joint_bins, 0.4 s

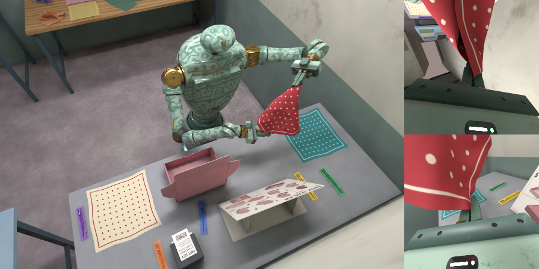R joints 52 12 -48 104 -136 46 -23, 528 118 1012, 36 92 -16, 93 -37 -1, 2. L joints 111 62 -57 107 132 -59 167, 513 176 1327, 53 -82 -22, 82 42 40, 2. Torso joints 265. Base. Camera 1018 -470 2039, -50 22 -84, 39 92 1

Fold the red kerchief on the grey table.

134 149 130 130 172 133 99 0 136 122 128 117 139 108 126 1 128 128 128 128
